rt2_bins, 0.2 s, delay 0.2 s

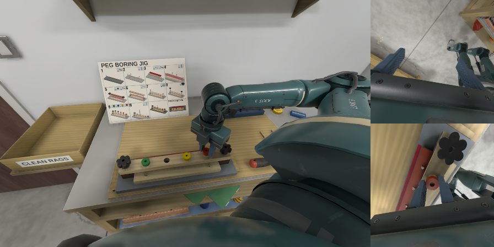R 299 -286 105, 0 0 -100, -98 -21 0, 26. L 271 514 289, 0 0 -100, 0 -100 0, 110. Base. Head -36 42. Camera 97 -49 501, 60 -44 -67, -59 -81 0

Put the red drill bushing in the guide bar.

0 128 128 128 128 128 117 255 128 128 128 128 128 128 0 128 128 128 128 128
